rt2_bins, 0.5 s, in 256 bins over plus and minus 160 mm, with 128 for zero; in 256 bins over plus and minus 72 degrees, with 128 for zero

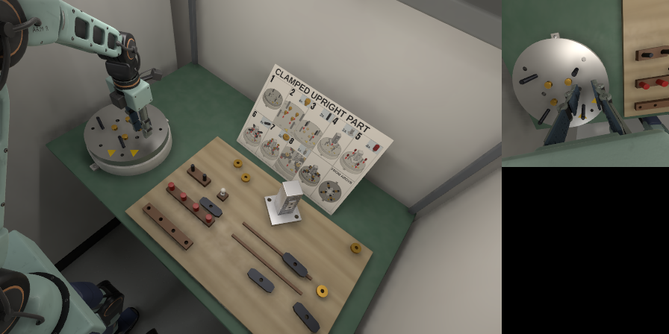R 482 271 125, 1 1 -100, 11 -99 -1, 31. Base. Camera 203 -291 821, 48 27 -83, 64 -76 12

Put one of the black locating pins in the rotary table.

0 153 25 116 128 128 124 199 128 128 128
